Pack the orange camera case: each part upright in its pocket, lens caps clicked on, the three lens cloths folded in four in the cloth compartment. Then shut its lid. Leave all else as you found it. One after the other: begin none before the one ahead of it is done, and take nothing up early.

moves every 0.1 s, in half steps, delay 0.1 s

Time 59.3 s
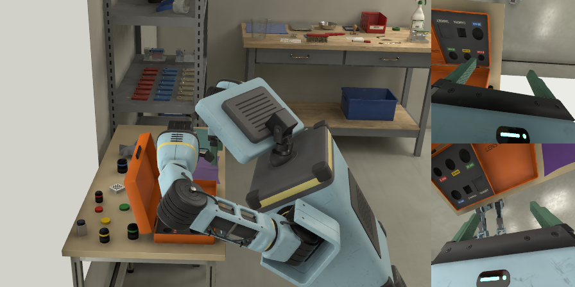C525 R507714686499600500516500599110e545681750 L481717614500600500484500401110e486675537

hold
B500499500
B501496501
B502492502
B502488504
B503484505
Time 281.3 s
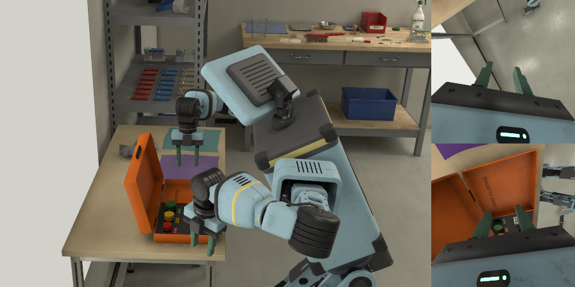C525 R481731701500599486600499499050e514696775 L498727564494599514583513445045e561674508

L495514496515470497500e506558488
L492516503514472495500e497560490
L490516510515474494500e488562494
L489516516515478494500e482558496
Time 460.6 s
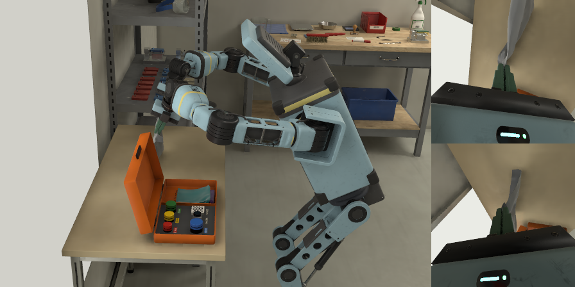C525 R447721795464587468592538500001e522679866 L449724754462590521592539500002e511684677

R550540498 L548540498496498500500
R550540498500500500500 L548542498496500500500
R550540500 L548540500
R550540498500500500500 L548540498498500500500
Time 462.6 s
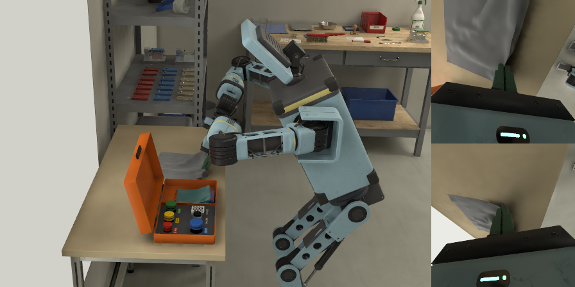C525 R495758794460586470591542499001e534694884 L496761754459590514591542499002e512700669

L502502500500500502500
hold
hold
R500498500500500498500 L500498500500500496500
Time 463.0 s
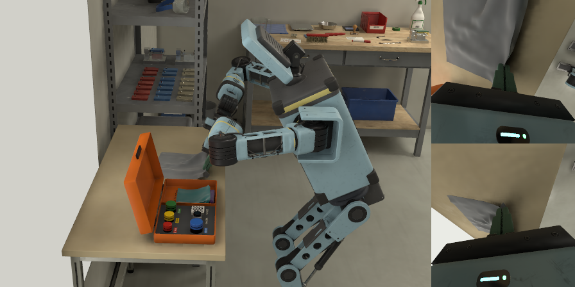C525 R495758794460586470591542499001e534695884 L496761754458590514590543499002e512700670

R500498500500500494510e498488498 L500498500500500492510
R500496500500500488505 L500496500502500488505
R502494500499500482505 L502494500501500482506
R504494500499500478500 L504494500499500478500
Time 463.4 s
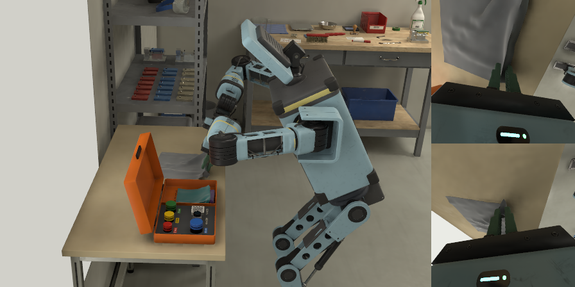C525 R495758794464588470593538499003e534693884 L497761754463592514593538499008e512700669

R502494500499500478523 L504492500499500476521
R502490502501500478500 L504490500499500478500
R500484502501500480505 L500484496499500480505e502486494
R488476502503500484500 L490472490501500484500
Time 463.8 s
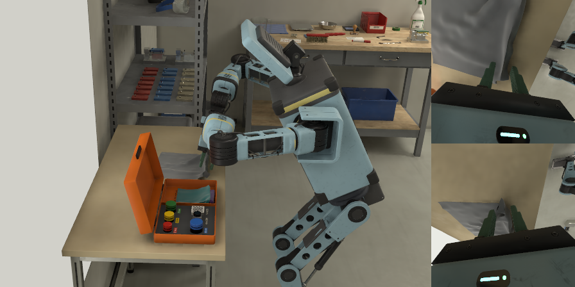C525 R496756795479593470598522499033e533691883 L497759754478597514598522499033e513699669

R476468505508502486500 L477462483504500486500
R466474503510502488500 L465470479502502488500
R460486499510502490500 L455484475500502488500
R456502497510502490500 L451500478500502490500
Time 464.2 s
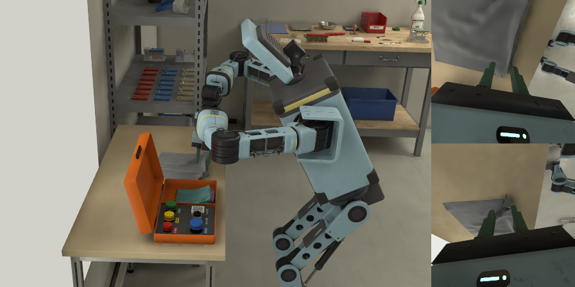C525 R492751795489596474599511499034e530687879 L493753751489598515599511499034e514695666

R454512498510502492500e471498463 L449510478500502490500
R454516496510502492500e471496459 L447514478498502492500
R456514495508502492500 L449514480498502492500
R462512497508502494500 L455512483500500494500
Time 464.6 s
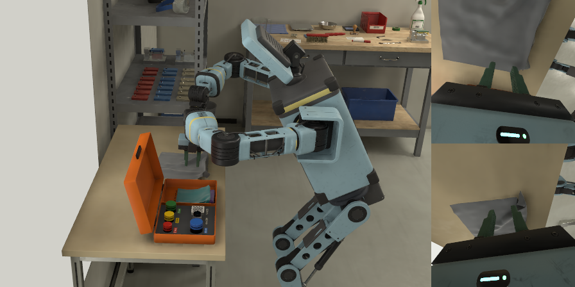C525 R483752794495598480600505498034e523686870 L483754746496599515600504498034e514697666

R468514499508502494500 L463512485500500494500
R478506497 L474506489
R486504498502500498500 L484504495498500498500
R494502500 L494502498
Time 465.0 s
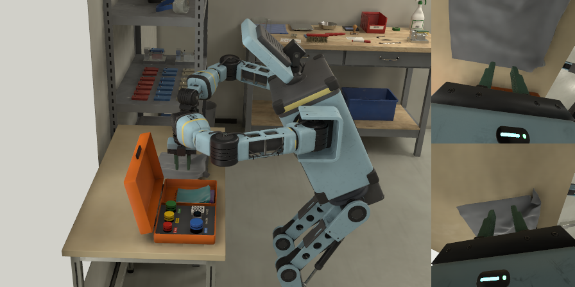C525 R475754793501599486600499497034e519687863 L474756742501599514600499497034e513699668

L498500500
hold
hold
R500504500500502500500 L500504502
R500508498 L498508504500502500500
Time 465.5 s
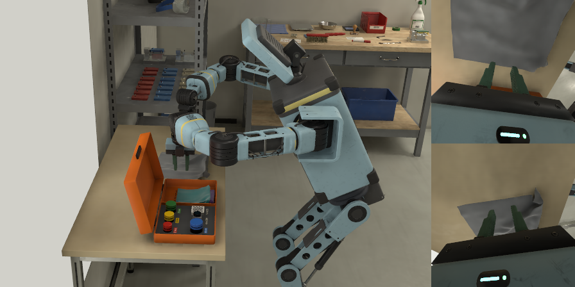C525 R475755793501599486600498497034e519688862 L473757742502599513600499497034e513699668

R502516496500502500500 L498516506500504500500
R502522494500504500500 L496522506
R504526494 L498526508500504500500
R502526494500502500500 L498526508
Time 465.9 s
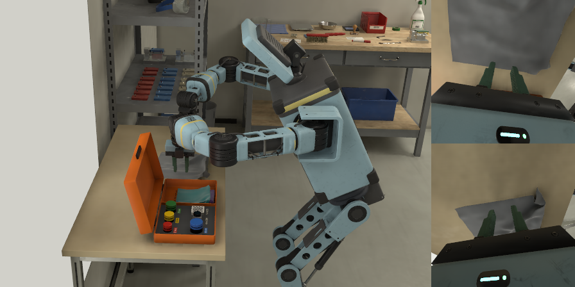C525 R475758792501599486600498495034e518689862 L472760743502599514600499495034e512700670

R502522496 L498522504
R500514498 L498516500
R500510500 L500510500
R500508500 L500508500
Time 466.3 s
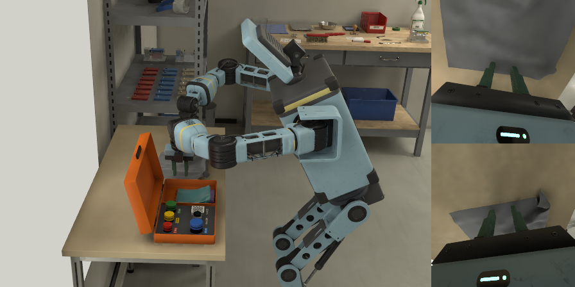C525 R475762792501599486600498494034e518691861 L472764744502599513600499494034e512703671

R500506500 L500506500
R500504500 L500504500
hold
hold
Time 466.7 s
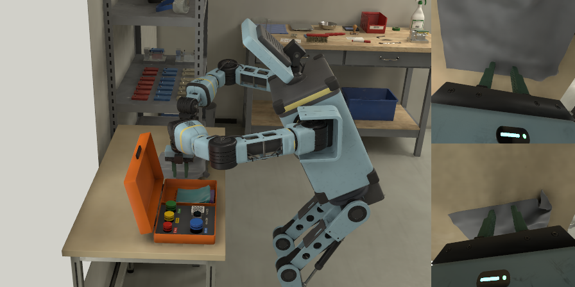C525 R475763791501599486600499494034e518692861 L472765744502599514600499494034e512703671

R502504500500502500496 L502502500500500500496
R504504500500502500493 L504502500500500500493
R506504500 L506502500500500500495
R508502500500498498493 L506502500500500498494
R510502500 L506502500
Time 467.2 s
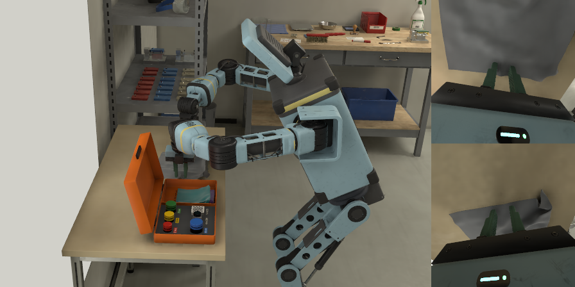C525 R475763791500599486600499493027e518692861 L472765744501599514600500494025e512703670

R508502500500500500496 L506502500500500500495
R506502500 L508502500
R506502500500500498495 L508502500500500498495
R508502500500500498500 L506502500
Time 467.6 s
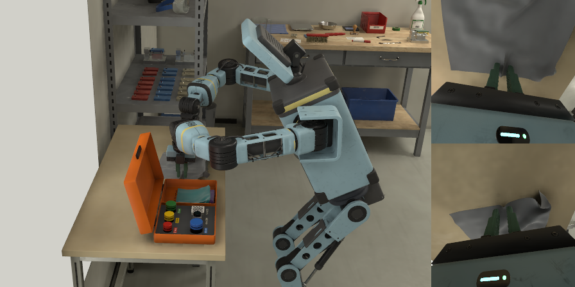C525 R477763791500599486600499493017e518692862 L474765744501599514600500494016e512703670

R508502500500500500496 L506502498500500500496
R508502500 L506502498
R506502500500500498497 L506502498500500500497
R506502500 L506502500
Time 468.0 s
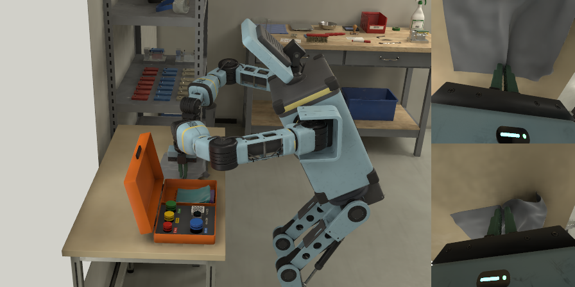C525 R478763791500599486600499493008e518692862 L475765744501599514600499494006e513703669

R506502500 L506502500
R506502500500500500500
R504502500500500500497 L504502500500500498497
L502502500
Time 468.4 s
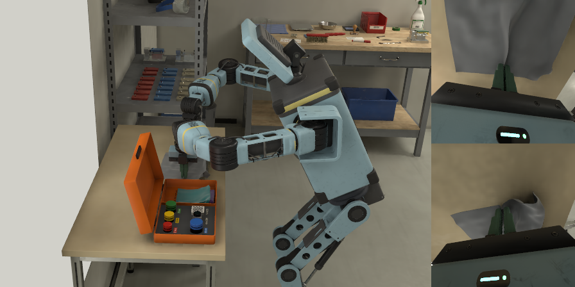C525 R479763791500599486600499493005e519692863 L476765744501599514600500494002e513703669

hold
hold
R500500500500500500497 L500500500
R500498500 L500496500
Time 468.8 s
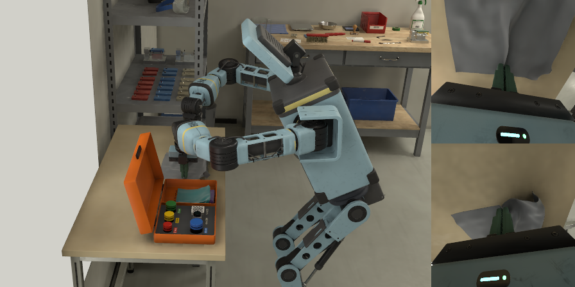C525 R479763791500599486600499494001e519692863 L476765744502599514600499494002e513703669

R500490500 L500490500
R500482500 L500482500500500502500
R500478500 L500476500
R500476500 L500474500
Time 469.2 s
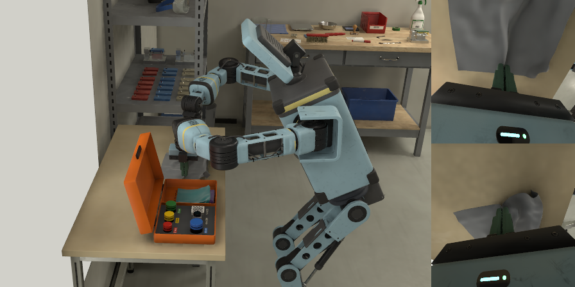C525 R479761791500599486600499494001e519691863 L476763744502599514600499494002e513702668

R500472500500502502500e502478500 L498472502500502502500
R498466502500504502500 L494468502500504502500e500478498
R498460502500506502500 L490460502500506502500
R498456504500508502500 L486454504500508502500
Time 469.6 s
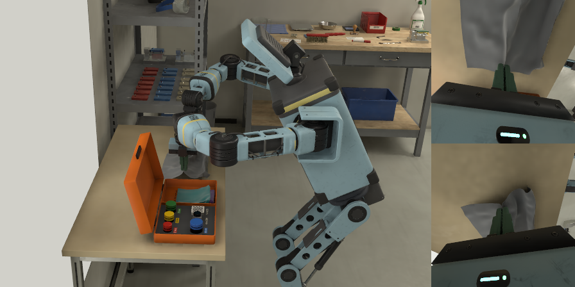C525 R479754792499599486600500492001e520687864 L475756744501599514600501492002e513699668

R500454504500508500500 L484454505500510500500
R498448504500510502500 L482448505502510502500
R498448504500510502500 L480448505502510502500
R498448504502512502500 L480448505500510502500
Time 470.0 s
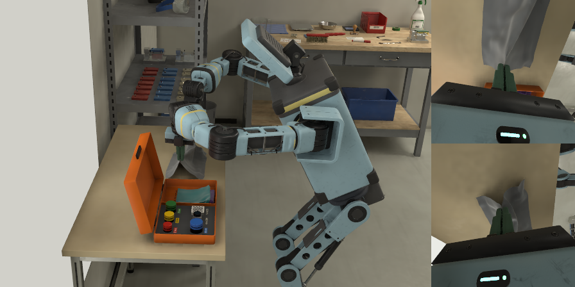C525 R479745792497599486599501486001e521682865 L472747745500599514599502486002e512694670

R498450504502514502500 L478448509500512502500
R500452506500516502500 L476452511500516502500
R500460508500520502500 L468460515500522502500
R502468508502524502500 L463470519500526504500
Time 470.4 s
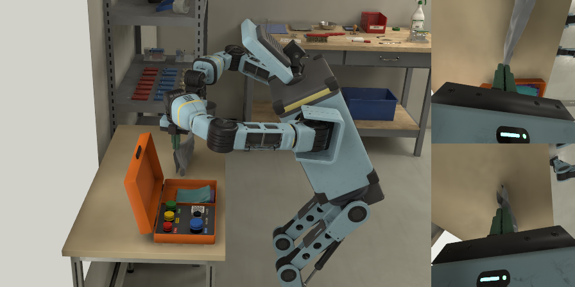C525 R479733794493599487596503474001e523676866 L466735747501599514597503474002e511689675

R504480508502528502500e510478504 L459482523502528502500
R504490508500530502500e510482506 L457488527502528502500
R504496506500530500500e506490504 L459494529500528502500
R504496506500530500500 L459496531500530504500
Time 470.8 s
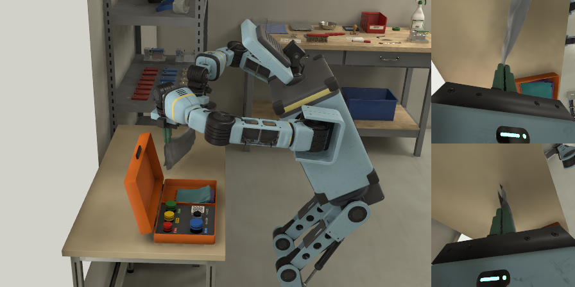C525 R480729795489599490589505454001e525672867 L458731752503599515589504455002e509687685

R504498504502528502500 L461500531502530504500
R502498502502528502500 L463498531502530502500
R500498502502526502500 L467498529502526502500
R500498502502522500500 L473498525500522502500
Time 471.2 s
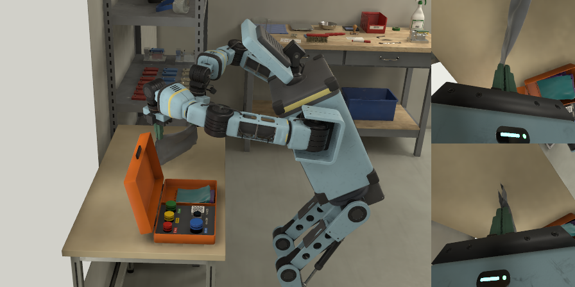C525 R480729796486599493577506436001e526671867 L449731758505599515577506436002e508687701

R502498500500516500500 L481498519500516502500
R500500498500510500500 L488498512500510502500
R500500500
hold
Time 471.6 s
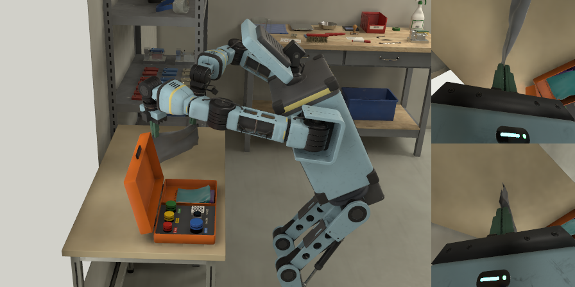C525 R480729796486599495570507429001e526670866 L446730762505599515570507429002e510686716

hold
hold
hold
hold
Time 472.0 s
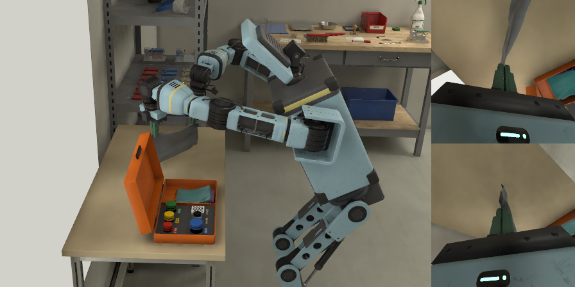C525 R480728796486599495570507429001e526670866 L445730762505599515570507429002e510686716

hold
hold
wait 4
R502504498500500502500 L500504498
R504508496 L502510496502500502500
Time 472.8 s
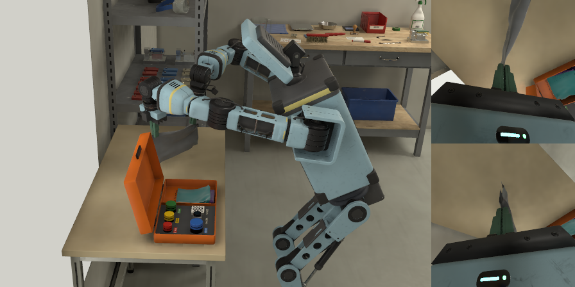C525 R480728796486599495570507429001e526670866 L445730762505599515570507429002e510686716

R508516492504500504500e498494492 L508518490504500504500
R512524488506500504500e496492488 L512524486504500504500
R517528481506500506500 L515530481506500506500
R521532481506500508500 L517532479508500508500
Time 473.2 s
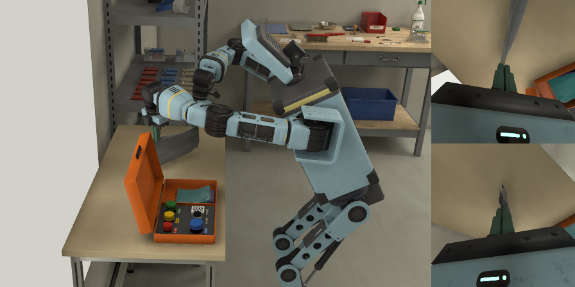C525 R482732795483599498570510429001e525669865 L447734760503599517570510429002e508689706

R525534479508500508500 L521534475508500508500
R523534477508500508500 L523532475510502508500
R523532475508500508500 L523534475510502508500
R523532475510500508500 L523534475510500508500
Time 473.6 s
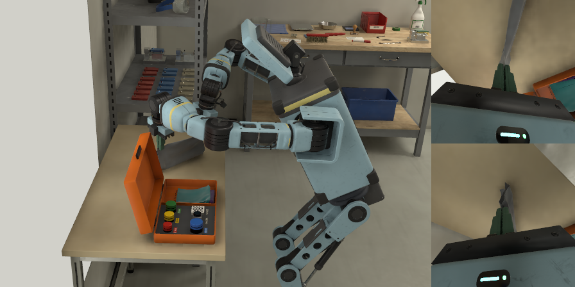C525 R487739790477597503569518430001e522669860 L451741755496597523569519430002e508694688

R523532475510500508500 L523534475508500508500
R525532475510500510500 L523532475508500508500
R525534477508500510500 L523534475508500508500e518518441
R525534477508500508500 L523534475510500510500
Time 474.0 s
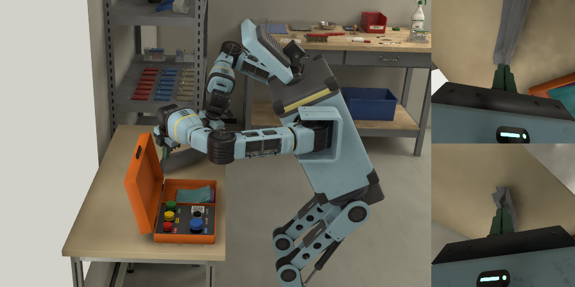C525 R492747784470595511567529432001e519669852 L457749749490595530567529432002e511699674

R523532475510500508500 L523534475510500510500
R523530475510500508500e484502442 L521532475508500508500
R521528477508500508500 L521530477508500506500
R519526481506500508500 L519526479506500506500
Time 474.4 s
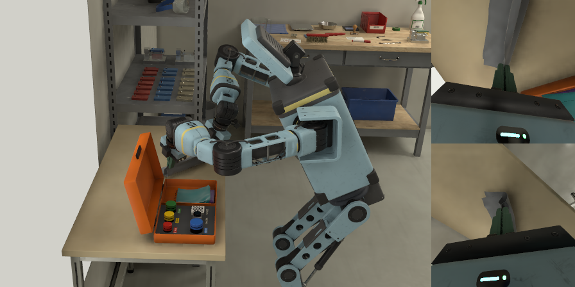C525 R498754779464592517565538434001e515671841 L462756744484592536565538434002e516704662

R517524483504500504500 L517522481504500504500
R516518485502500502500 L514518486
R514514488 L512516488502500502500
R512514490 L510514490
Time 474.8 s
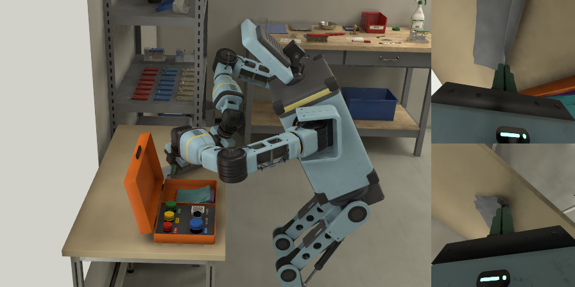C525 R501758775461590520564542435001e513673833 L466760741481590539564541435002e520707655

R508510492 L508510492
R504506494502500502500 L504506494
hold
R500500500500500500500
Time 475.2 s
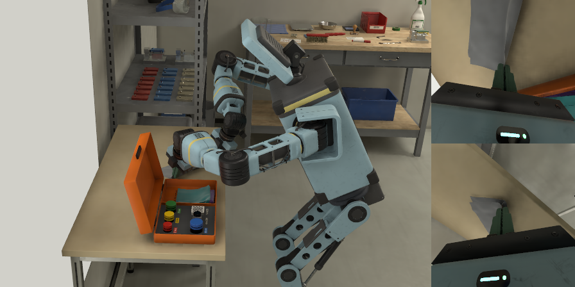C525 R503760774461590520563542435001e512674830 L467762739481590539564542435002e521708653

hold
hold
R500500500500500500522 L500500500500500500522
hold
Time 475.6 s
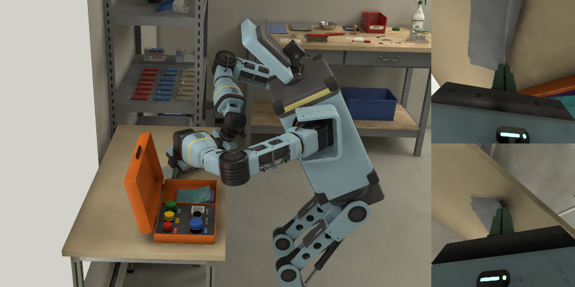C525 R503760774461590520564542435001e512674830 L467762739481590539564542435002e521708653

hold
hold
L500498500
R500498500
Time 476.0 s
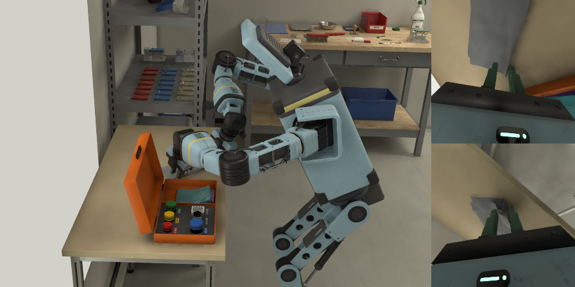C525 R503760774461590520563542435023e512674830 L467762739481590539564542435024e521708653

hold
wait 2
L500498500
hold
hold
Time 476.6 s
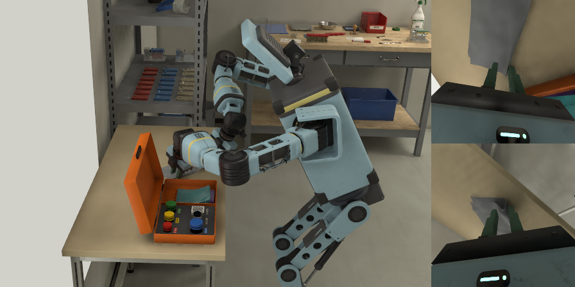C525 R503760774461590520563542435023e512674830 L467762739481590539564542435024e521708653

hold
R502492498 L502494498
R504484494498500498505 L506486496498500500505
R508472490496500496500 L510472492496500498500
R510462490494498494505 L512462490496498494505
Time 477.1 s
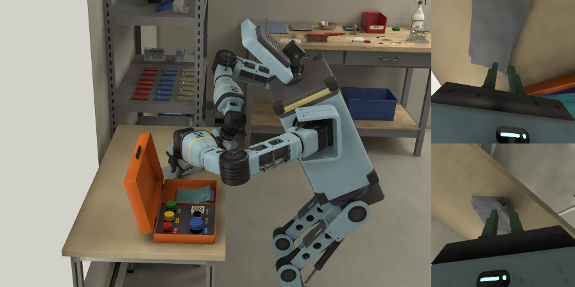C525 R503759774461590520564542435023e513673830 L467761739481590539564542435024e522707652

R498464500492488496500 L514462492496490490500
R482476511490476496500 L518474493498482488500
R473484519488470496500e516494568 L518484499498476488500
R471490519488468496500 L516490499500474488500
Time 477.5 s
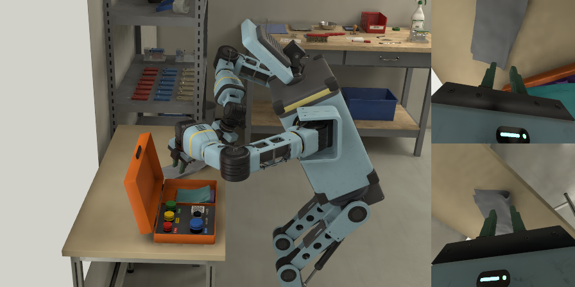C525 R502751773463592511571536439029e515670837 L471753736484592535571536439029e522703652

R471494519488470496500 L514494504500474490500
R469496517490470496500 L514496504502474488500
R467496517490470496500 L512496508502474488500
R466496515490470496500 L512496508502472490500
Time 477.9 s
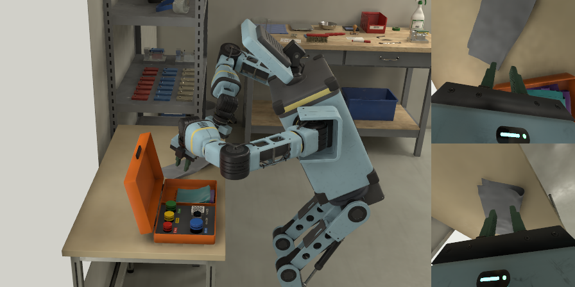C525 R497750777464593497583530452029e518671852 L474752737485593532582530452029e521702652

R468496513490470494500 L514496510504472490500e498490502
R468496511490468494500 L514496512506474490500
R468496511490468494500 L512496512504474490500
R468496511490470494500 L512496514504472490500
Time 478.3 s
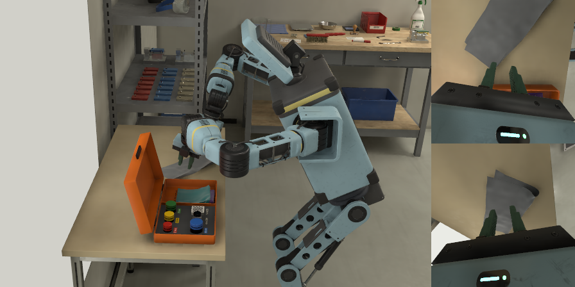C525 R489749780471594481594523473029e521675862 L477751739486594532594523473029e521700652

R468496507490470494500 L512496514506472492500
R468498505492468492500 L512498514506472492500
R470502501492468492500e498520504 L512500514506472492500
R472504501494470492503 L513502518508472492503
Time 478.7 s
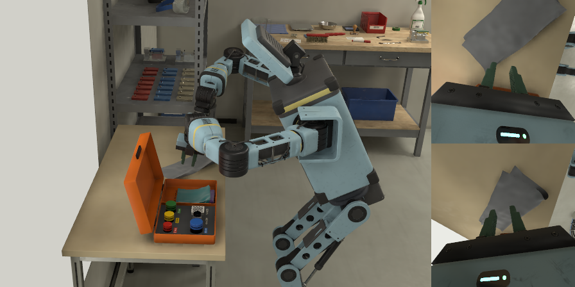C525 R482748782482593469598517494029e523681867 L480750742486593533598517494029e520701653

R474504497494470494500 L511506518508472494500
R474508495494468492500 L511508518508470494500
R474508493496468492500 L511508518508470494500
R476510491496468494500 L509510520506470496500
